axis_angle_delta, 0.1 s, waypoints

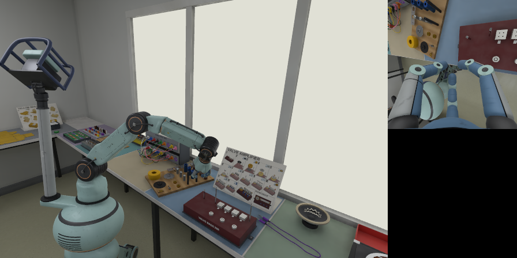R 86 -553 270, 48 23 -85, -76 -36 -53, 25, tips 0 -20 146, 18 10 147, -18 10 146. Base. Camera -924 -673 857, 94 14 -31, 16 -99 2

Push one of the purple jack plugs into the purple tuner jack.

position: 0.0 0.0 -0.1; gripper: 2.5; thumb: 0.0 0.0 0.0; index: 0.0 0.0 0.0; middle: 0.0 0.0 0.0
base: -2.4 -4.6 2.3
